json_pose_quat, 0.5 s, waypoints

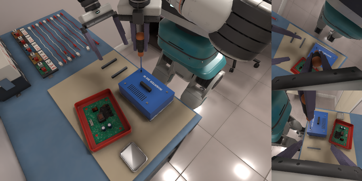R 351 -170 172, 0 50 -87, 100 0 0, 127. L 297 -51 223, 0 -1 -100, -64 77 -1, 29. Base. Camera 615 302 614, -35 -45 -82, -74 67 -5
{"right": {"position": [0.351, -0.170, 0.172], "rotation": [0.183, -0.683, -0.683, -0.183], "gripper": 0.127}, "left": {"position": [0.297, -0.051, 0.223], "rotation": [0.002, 0.340, -0.941, 0.004], "gripper": 0.029}, "base": [0.000, 0.000, 0.000]}

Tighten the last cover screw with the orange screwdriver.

{"right": {"position": [0.351, -0.170, 0.171]}, "left": {"position": [0.298, -0.051, 0.220], "rotation": [0.002, 0.182, -0.983, 0.003], "gripper": 0.000}}
